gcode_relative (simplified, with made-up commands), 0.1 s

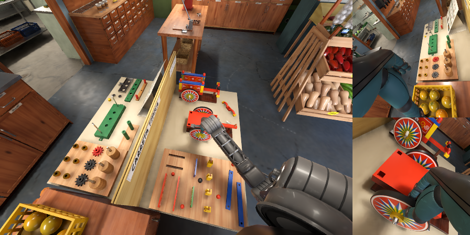R 371 -475 985, -4 8 -100, 51 -86 -9, 6, tips 15 34 124, 21 54 126, 3 55 125, -13 54 122. L 420 401 1453, 0 0 -100, -88 47 0, 96, tips 15 12 123, 21 -106 124, 4 -106 125, -13 -107 122. Base. Head -48 55. Camera 209 -54 1714, 39 -43 -81, -74 -67 0

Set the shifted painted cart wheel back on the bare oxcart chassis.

T1 G91 G1 X-1.4 Y2.3 Z-0.8 A0.0 B0.0 C0.0 S0.0
